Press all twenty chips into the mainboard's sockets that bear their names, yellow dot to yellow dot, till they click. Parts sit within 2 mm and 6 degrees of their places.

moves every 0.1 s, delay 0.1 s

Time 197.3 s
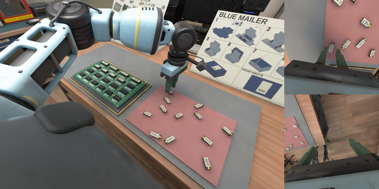C547 R609533239500600501577500436110e617515171 L530593347500600500429500429029e454528340 E539547

hold
hold
L499504500
L499509500
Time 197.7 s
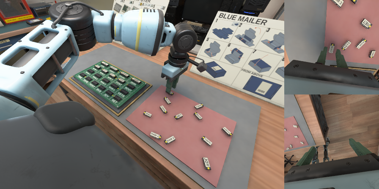C547 R609534239500600501577500436110e617515171 L531594347500600500429499429029e455528340 E539546

L499512500
L500511500
L500507501
L500503501500500500480
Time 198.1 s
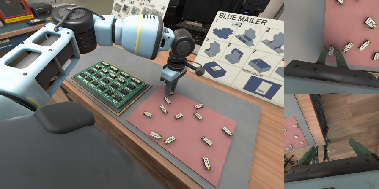C547 R609534239500600501577500436110e617515171 L530598347500600499429499429029e455530341 E539546

hold
hold
hold
L500499499
L500492499
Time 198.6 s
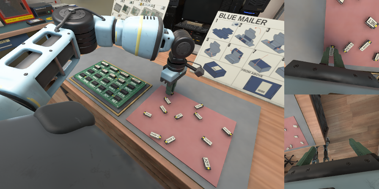C547 R609534239500600501577500436110e617515171 L530599347500600500429499429015e455531341 E539546

L500484500500499500500
L498480501501496500500
L495479501501491500500
L491482501500482500500e490489499
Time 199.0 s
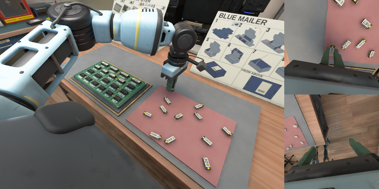C547 R609534239500600501577500436110e617515171 L530592347500600500432500426015e454528341 E539546

L487487502499473500500e489488499
L483493503500465500500
L481496503500459500500
L479499503500456501500
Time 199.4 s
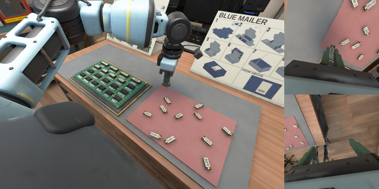C547 R609533239500600501577500436110e617515171 L524586348500600500470500405015e448524340 E539546

L479500503500456501500e479495499
L479500503500456500500e480496499
L479500503500456500500e480498499
L479500504500456500500e480497498
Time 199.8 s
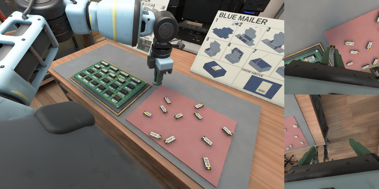C547 R609533239500600501577500436110e617515171 L515586349500600500535500406015e440523340 E539546

L480500503500455500500e480499498
L480500503500455500500e481500498
L479500503500456500500e480499497
L479501503500456500500e480498496
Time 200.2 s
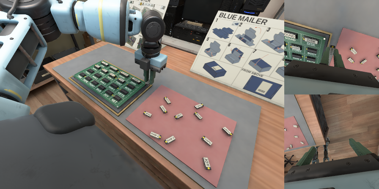C547 R609533239500600501577500436110e617515171 L506586351500600500585500448015e431522339 E539546

L479500503500456500500e481499496
L479500503500456500500e481501496
L479501503500456500500e482502496
L480504503500456501500e482503496
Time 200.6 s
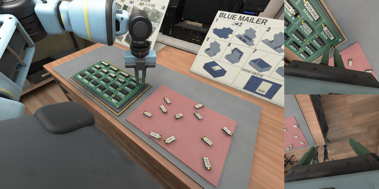C547 R609533239500600501577500436110e617515171 L496586352500600500599500511015e422522338 E539546

L480506503500456500500e483505496
L482509503500461500500
L485510503500468500500e487512498
L490509502500478500500e491511499
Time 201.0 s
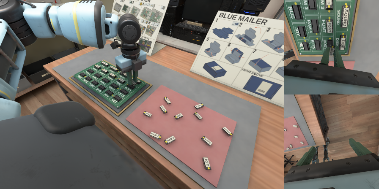C547 R609534239500600501577500436110e617515171 L488589353499600500576500565015e415524336 E539546

L494506501500487500500
L498503500500494500500
L500501500500498500500
hold
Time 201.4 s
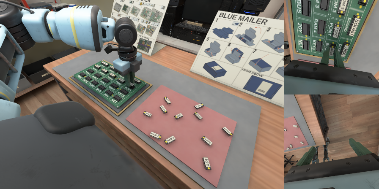C547 R609533239500600501577500436110e617515171 L486592354499600500563500578015e412527336 E539546

hold
L500501500
L501502500501500500500
L501505500
L500507500
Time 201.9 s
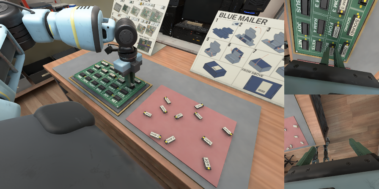C547 R609533239500600501577500436110e617515171 L486592354499600501563500578015e412527336 E539546

L500510500
L500512500
L500515500
L500516500
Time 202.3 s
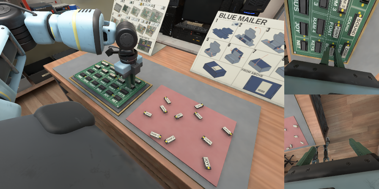C547 R609533239500600501577500436110e617515171 L487594354500600502563499578016e413528337 E539546

L499510500
L499502500
L499499500
L500499500500500500513
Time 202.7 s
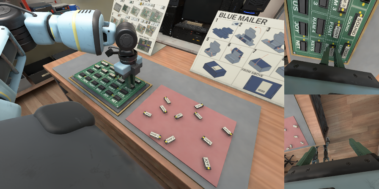C547 R609533239500600501577500436110e617515171 L486595353499600501563499578015e412528336 E539546

L500498501
hold
L500499500
hold
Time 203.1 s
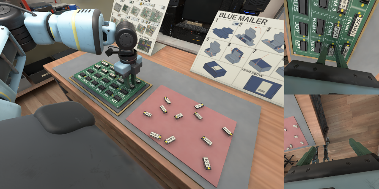C547 R609533239500600501577500436110e617515171 L486594354499600501563499578028e412528336 E539546

hold
L500493500
L500487499
L504485497500502501500
L509486492500504501500
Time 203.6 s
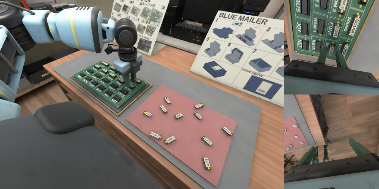C547 R609533239500600501577500436110e617515171 L486591353499600501563499578028e412527336 E539546

L517488485500507500500e515490503
L525491477499510500500e520488504
L533495470499513500500e530488506
L539500465499515500500e537491507
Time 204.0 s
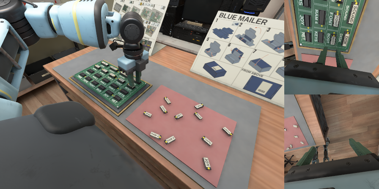C547 R609533239500600501577500436110e617515171 L493586347499600501570500571028e418523337 E539546

L541505464500516500500e542492506
L540510465500516500500e544494504
L536512468499514499500
L529513474499512499500
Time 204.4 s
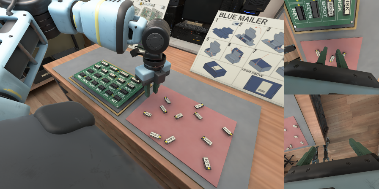C547 R609533239500600501577500436110e617515171 L511588332499600501585500553028e435519339 E539546

L520511482500508499500
L512508489500505500500
L506504495
hold
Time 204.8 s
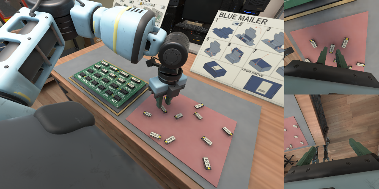C547 R609533239500600501577500436110e617515171 L520592323499600500591500541028e447521340 E539546

hold
hold
hold
L500505501
L500510501
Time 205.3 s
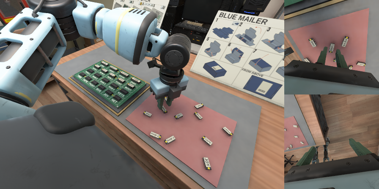C547 R609533239500600501577500436110e617515171 L521593323500600500591500541028e447521340 E539546

L499512500
L499510500
L500507500
L500503500500500500481
